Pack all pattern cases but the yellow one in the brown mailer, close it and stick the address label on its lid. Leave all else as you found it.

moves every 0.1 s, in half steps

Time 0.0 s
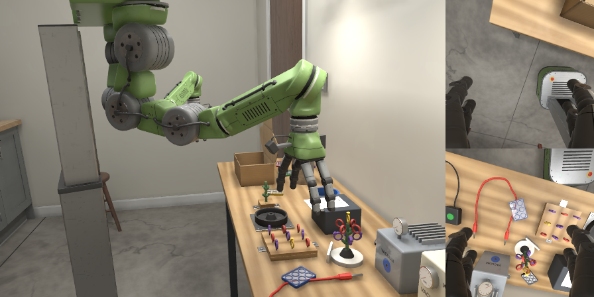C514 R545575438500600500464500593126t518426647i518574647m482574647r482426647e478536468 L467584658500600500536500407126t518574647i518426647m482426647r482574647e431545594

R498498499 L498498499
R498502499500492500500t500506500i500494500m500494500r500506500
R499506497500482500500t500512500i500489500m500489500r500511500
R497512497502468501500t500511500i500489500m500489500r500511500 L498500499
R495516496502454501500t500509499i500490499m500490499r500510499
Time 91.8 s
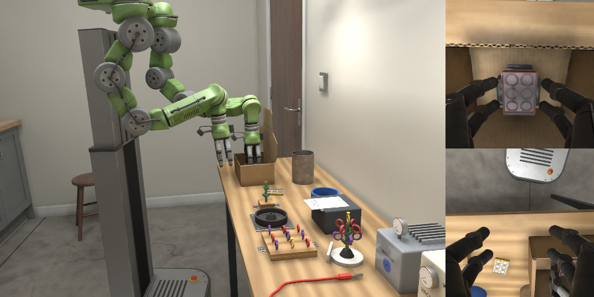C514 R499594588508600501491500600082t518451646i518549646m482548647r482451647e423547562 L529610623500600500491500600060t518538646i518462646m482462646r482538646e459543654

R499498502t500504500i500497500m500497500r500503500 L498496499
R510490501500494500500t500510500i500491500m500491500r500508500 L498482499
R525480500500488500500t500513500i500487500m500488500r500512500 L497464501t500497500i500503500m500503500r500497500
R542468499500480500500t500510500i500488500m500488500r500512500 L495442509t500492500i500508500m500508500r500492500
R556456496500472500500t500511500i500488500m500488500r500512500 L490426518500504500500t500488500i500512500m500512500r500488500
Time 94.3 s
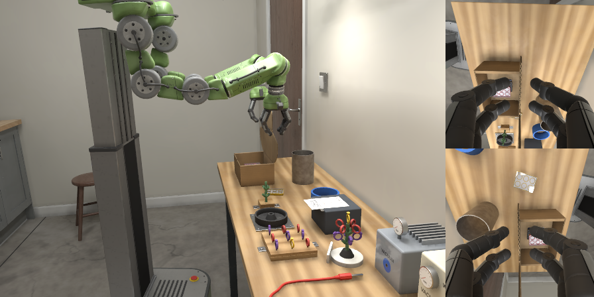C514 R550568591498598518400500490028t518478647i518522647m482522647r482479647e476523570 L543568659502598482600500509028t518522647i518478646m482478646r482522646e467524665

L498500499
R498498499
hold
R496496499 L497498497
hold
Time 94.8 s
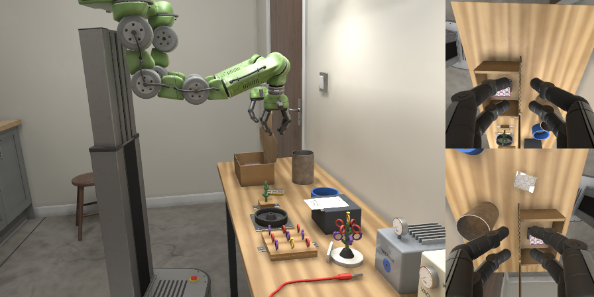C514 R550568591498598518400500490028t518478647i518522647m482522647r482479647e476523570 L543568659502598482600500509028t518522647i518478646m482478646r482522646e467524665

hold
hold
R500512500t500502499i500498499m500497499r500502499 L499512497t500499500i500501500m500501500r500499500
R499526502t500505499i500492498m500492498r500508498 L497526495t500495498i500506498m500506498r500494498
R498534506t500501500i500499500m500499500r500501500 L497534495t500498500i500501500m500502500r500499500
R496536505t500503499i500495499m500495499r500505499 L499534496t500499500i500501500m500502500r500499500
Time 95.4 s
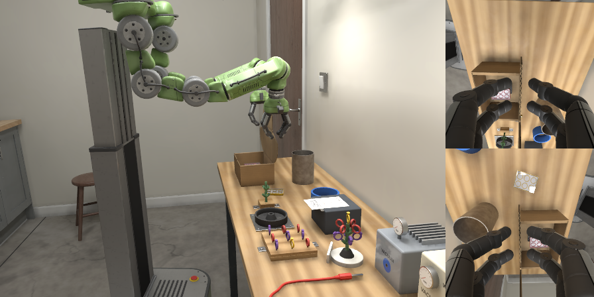C514 R550572592498598517400500490020t518481646i518517646m482518646r482483646e476525571 L543573658501598482600500509022t518519646i518482645m482481645r482518645e467527664

R496532505t500501501i500501501m500500501r500499501 L499530496t500495499i500506499m500506499r500494499
R497524503t500502499i500497499m500496499r500503499 L497524495t500496501i500503501m500503501r500497501
R497512501t500500501i500500501m500500501r500500501 L497512497t500497501i500503501m500503501r500497501
Rt500504501i500497501m500496501r500503501 Lt500497501i500502501m500503501r500498501
Rt500503501i500497501r500503501 Lt500495500i500504500m500505500r500496500
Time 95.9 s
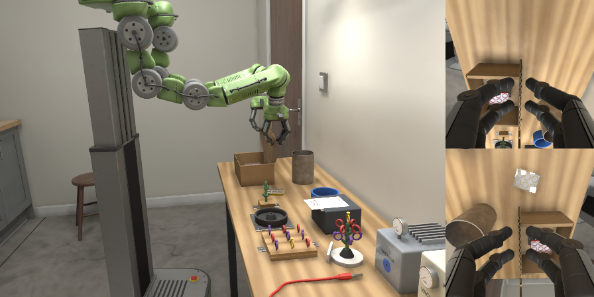C514 R550578593498598517400500490017t518483647i518516646m482516647r482484646e475528571 L544578658502598482600500509014t518515647i518485646m482485647r482515647e466530664

Rt500505500i500495500m500495500r500504500 Lt500494500i500505500m500505500r500495500
Rt500506500i500495500m500494500r500505500 Lt500495500i500505500m500505500r500495500
Ri500495500m500494500r500505500 Lt500495500i500505500m500505500r500495500
Rt500505500i500495500m500494500r500505500 Lt500495500i500505500m500505500r500495500
Rt500506500i500495500m500498500r500505500 Lt500499500i500505500m500505500r500495500
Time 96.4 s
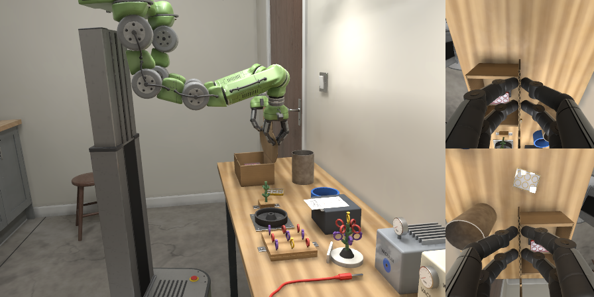C514 R550578593498598518400500490002t518491647i518509647m482508647r482491647e475528571 L544578658502598482600500509000t518507647i518491647m482492647r482509647e466530664

Rt500501500i500495500r500505500 Lt500497498i500504498m500504498r500497498
Rt500504497i500494497m500491496r500506497 Lt500492496i500510495m500510495r500491495
Rt500508495i500487493m500484492r500512493 Lt500487494i500515492m500515492r500485492
Rt500512494i500484491m500481490r500516491 L499498497500498500500t500487494i500516492m500516492r500484492
R494498500500510500500m500482491 L494498498500488500500m500516492
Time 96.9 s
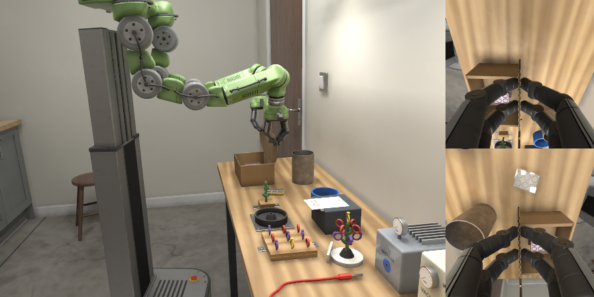C514 R550578593498598517400500490000t518493646i518507646m482507647r482493646e475528571 L544578657502598482600500510000t518506647i518492646m482493646r482507646e466530664

R487498500500524500500i500486493 L489498496500476500500
R483498501501540498500m500483492 L483498495500460500500r500485493
R478498504501554498500 L480498492500446500500
R475498507500562500500 L476498488501438498500
R474498509500568500500 L475500486501432498500
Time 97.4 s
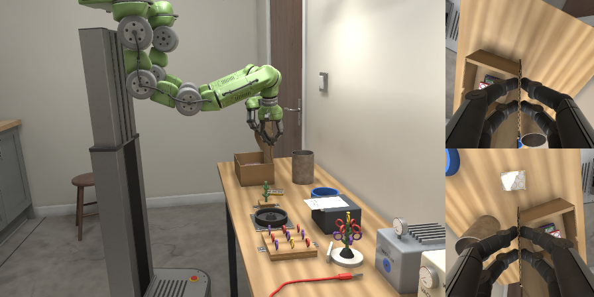C514 R546578593506598516405501531000t518493646i518506646m482507647r482493646e468534571 L540578656509598485587499549000t518506647i518493646m482493646r482507646e459534663

R476500511501570498500 L478500485499430497500
R477500514503570497500 L479500481499430497500
R476500516503568497500 L479500479499432497500
R478502518504568495500 L481502479497432495500
R477504520505566491500 L479504479497434491500
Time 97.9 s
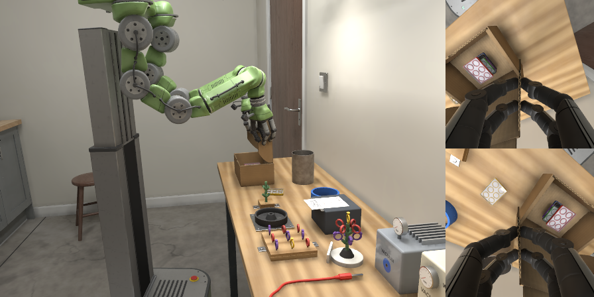C514 R541578596518598510443502582000t518493646i518506646m482507647r482493646e458540572 L535578652520598494540498592000t518506647i518493646m482493646r482507646e449540662

R473504519506562487500 L477506478496438486500
R470508516508556482500 L475508480494444479500
R469512513510548476500 L472512481494452473500
R468516509511536470500 L469518484495464469500
R468520507510526468500 L468520488496474465500
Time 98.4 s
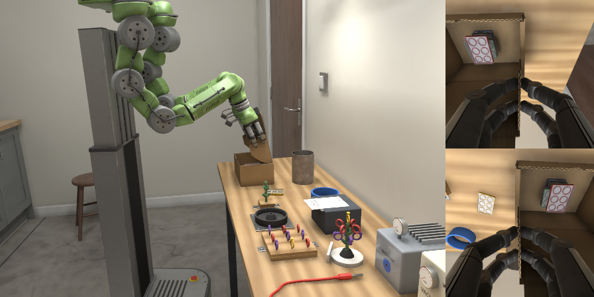C514 R534581600540591504488501599000t518493646i518506646m482507647r482493646e441549569 L529581647540591503493499600000t518506647i518493646m482493646r482507646e433546664

R470524503509518465500 L469524490497482463500
R470526501508512463500 L473526494497488463500
R471530497506506462500 L474528496499492462500
R473532498505504464500 L474530496501496463500
R478532497505502464500 L476532497501498463500
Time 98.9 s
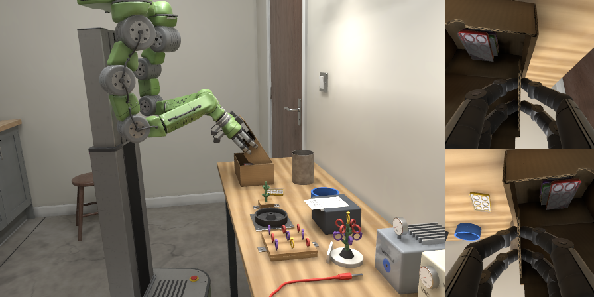C514 R527588601569573504497496600000t518493646i518506646m482507647r482493646e419552558 L522588645568573509483504598000t518506647i518493646m482493647r482507646e413547677

R480534496506500462500 L480534498501500463500
R482532497504500466500 L482532498503500465500
R486530498503500470500 L486528498503500471500
R490522499503500478500 L490522499500500479500
R494516500502500486500t500509496i500489495m500487494r500511495 L494514498500500485500
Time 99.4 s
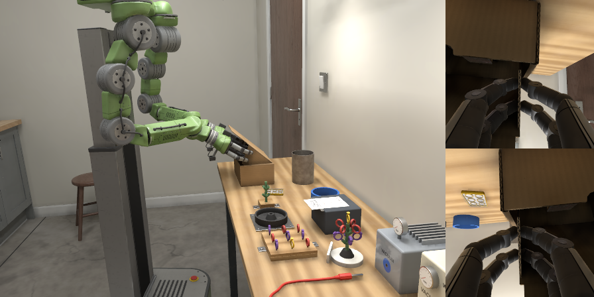C514 R523595600586550507496494600000t518493646i518506646m482507647r482493646e410552548 L518595645586550510485506599000t518506647i518493646m482493646r482507646e410546690

R496508499500500492500t500503498i500496498m500496498r500504498 L496506499500500492500
Rt500499500i500501500m500501500r500499500
Rt500499500i500501500m500501500
R500500500t500499500i500502500m500502500r500499500
Rt500498500i500502500m500502500r500498500
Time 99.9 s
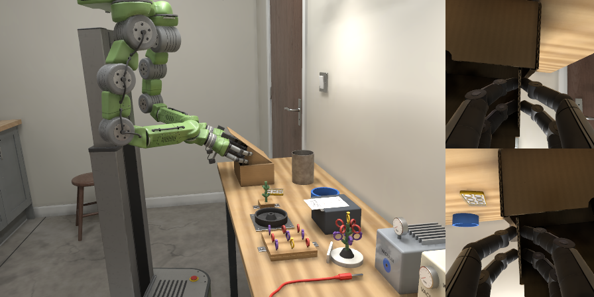C514 R522595600588547507495494600002t518490647i518508646m482509647r482491647e409552547 L518596645588547510485506599000t518506647i518493646m482493646r482507646e411546691

Rt500495500i500506500m500507500r500495500
Rt500491499i500509500m500509499r500491499
Rt500492499r500493500
Rm500504500
R498498499t500500501
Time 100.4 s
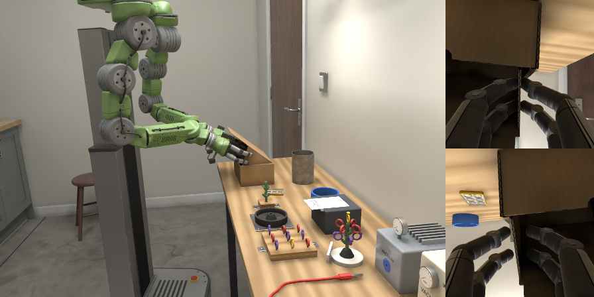C514 R523595600588547507495494600021t518480646i518517646m482517646r482482646e409552547 L518595645588547510485506599000t518506647i518493646m482493647r482507646e411546691

R484492497
R468482496t500498500i500505500m500505500r500495500
R449472495496500501500t500496500
R440468496488500505500
R456476520470494509500
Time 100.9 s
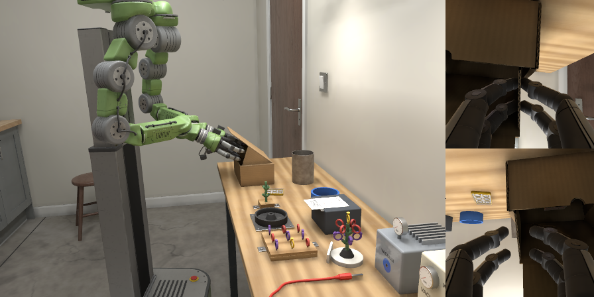C514 R512590599587549505495498600028t518477647i518522646m482522647r482478646e407549539 L518595645588547510485506599000t518506647i518493646m482493647r482507646e411546691

R475484545452486512500i500501500
R475486547443482516500
R466482535440480517500
R455474522438476516500
R451466510439470514500
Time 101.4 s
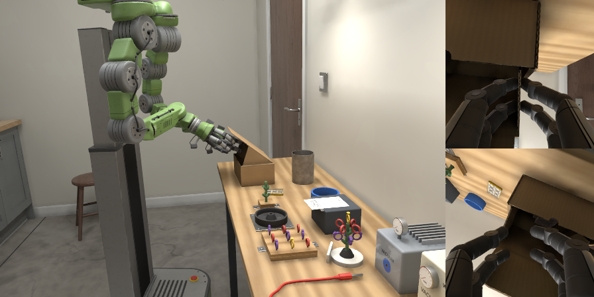C514 R503585608581558492476545586030t518477647i518523646m482523647r482477646e420551543 L518595645588547510486506599000t518506647i518493646m482493647r482507646e411546691

R456460507439464512500
R470454509441458507500
R488454517448456498500 Li500515493m500517491r500487494
R504456522454454492500
R510458522458456487500
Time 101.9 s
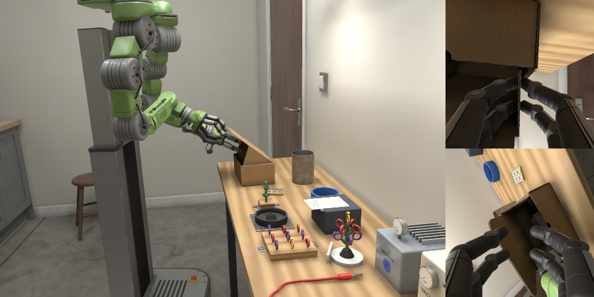C514 R496573612583556494450578538030t518477647i518523646m482523647r482477646e423548543 L518595644588547510485506599000t518506647i518493646m482493646r482507646e411546691

R511460518464458482500 L500500500
R510466509468464482500
R506474502474470483500
R506486500481478486500
R509496499488486490500
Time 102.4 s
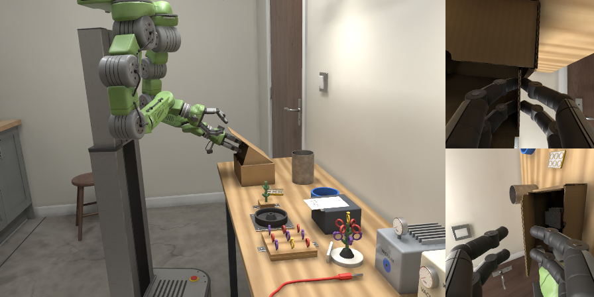C514 R499565615590542507457590499030t518477647i518523646m482523647r482477646e422546537 L518595644588547510485506599000t518506647i518493646m482493646r482507646e411546691

R506500500
hold
R500500500
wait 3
R502500501 L502500501
R503500499
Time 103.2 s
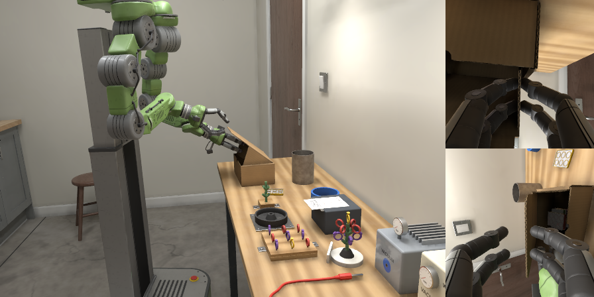C514 R500565615591541509459591496030t518477647i518523646m482523647r482477646e421546536 L518595645588547510485506599000t518506647i518493646m482493646r482507646e411546691

hold
R500500500
hold
hold
R513510500498498499500
R525520500498496499500t500504500i500498500m500497500r500502500
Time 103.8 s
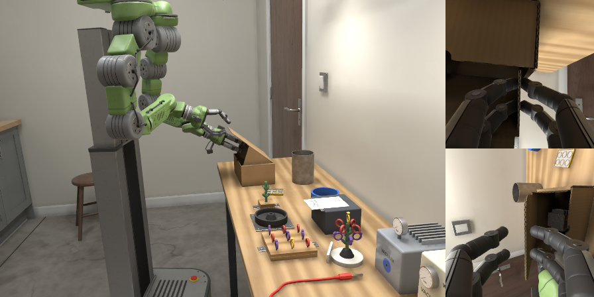C514 R502566615591541509460591495030t518477647i518523646m482523647r482477646e420546536 L518595645588547510485506599000t518506647i518493646m482493646r482507646e411546690

R527522500500496500500t500506500i500496500m500495500r500505500
R525522501500496500500m500495500
R523520501i500496500r500504500
R520516502t500504499i500495499m500495499r500505499
R512510502t500501500i500498500m500499500r500501500
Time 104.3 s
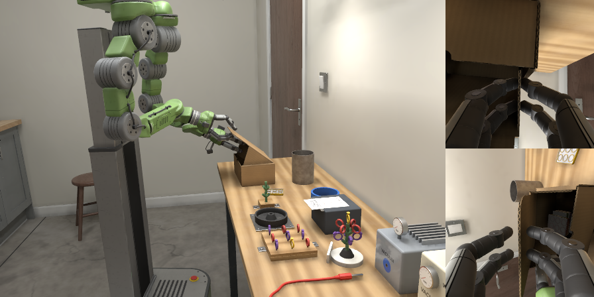C514 R509572615591541511460591494016t518484646i518517646m482516646r482484646e417547539 L518595645588547510485506599000t518506647i518493646m482493646r482507646e411546690

hold
hold
Rt500503500i500499500m500498500r500502500 Lt500491496i500511495m500513494r500490496
Rt500505500i500496500m500495500r500504500 Lt500497498i500504498m500505498r500496498
Rt500505500r500504500 Lt500501500i500499500m500499500r500501500
Rt500505500i500496500m500495500r500504500 Lt500501500i500499500m500499500r500501500
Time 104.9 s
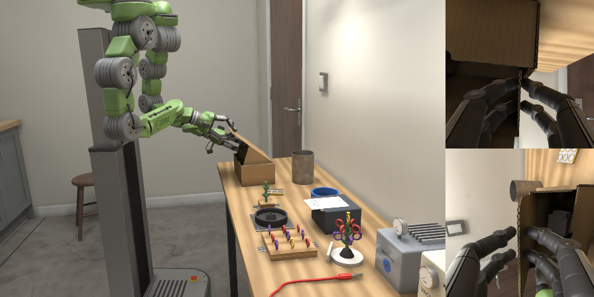C514 R509572615591541511460591494008t518489647i518513646m482512647r482487646e417548540 L518595645588547510485506599001t518508647i518491646m482491647r482508646e411546690

Rt500505500i500496500m500495500r500504500 Lt500501500i500498500m500498500r500502500
Rt500505500i500496500m500495500r500504500 Lt500502500i500498500m500498500r500502500
Rt500505500i500496500m500495500r500505500 Lt500506500i500494500m500495500r500505500
Rt500500499i500496500m500500499r500505500 Lt500510499i500491500m500492500r500509500
Ri500498500m500500499r500505500 L501500498t500510499i500493500r500507500
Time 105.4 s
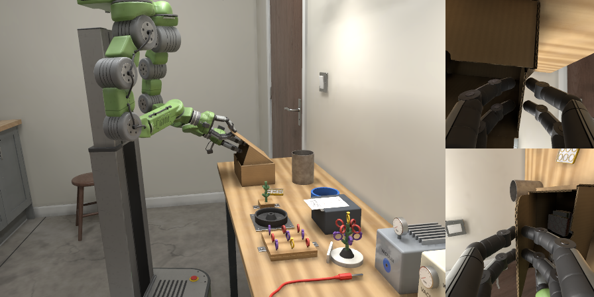C514 R509572615591541511460591494001t518492647i518509647m482509647r482492647e417548540 L518596645588547510485506599017t518517647i518484646m482485647r482515646e410546690

Rt500506497i500496498m500493497r500504498 Lt500505499r500505500
Rt500511496i500490495m500487495r500509495 Lt500499500
Rt500514494i500484492m500482492r500515491
Rm500482492r500515492 L498498499t500503500i500496500m500495499r500505500
L484490499t500510500i500490500m500490499r500510500
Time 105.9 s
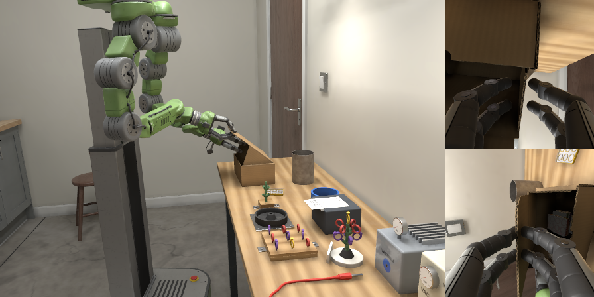C514 R509572615591541511460591494000t518494646i518508646m482508646r482493646e417548540 L518595644588547510485506599025t518521646i518480646m482480646r482520646e411546690

L466482500t500502500i500497500m500497500r500503500
L452476512t500504500i500495500m500495500r500505500
L449474530t500508500i500492500m500492500r500508500
L464484556t500514500i500486500m500486500r500514500
L483496574t500517500i500483500m500483500r500517500
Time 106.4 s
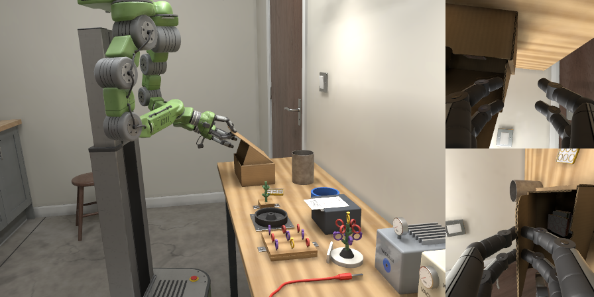C514 R509572615591541511460591494000t518494646i518508646m482507646r482493646e417548540 L507590653588547510486506599053t518535647i518466647m482466646r482534647e407538703

L498492573501498503500t500517500i500482500m500482500r500518500
R499498497503500499500 L520472557502496507500t500517500i500481500m500481500r500519500
L542452540503492511500t500512500i500486500m500486500r500514500
L562452528505488518500t500507500
L572464516506486527500
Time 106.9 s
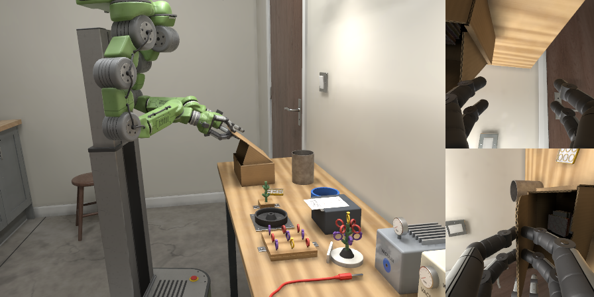C514 R508572615591540511460592495000t518494646i518508646m482507646r482493646e417548540 L516581666580557518478502597095t518555647i518445647m482445647r482555647e390536676

L571474508508484534500
L560480502508482534500
L547482498508482534500
L535484494510482535500
L524488491510480535500
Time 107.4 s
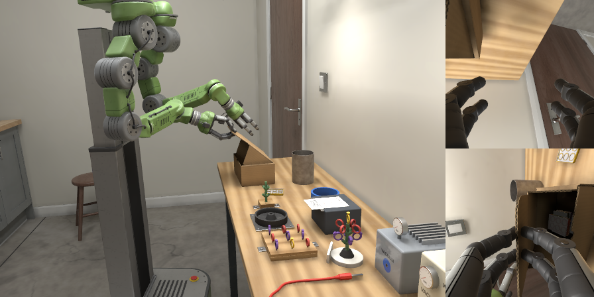C514 R509572615591540511460591494000t518494646i518508646m482507646r482493646e417547539 L530577667555576534464485592096t518556647i518444647m482444647r482556647e420546668

L518492489509480532500
L515496486509480532500
L511500485509480532500
L510504480509480532500
L513508473509478530500
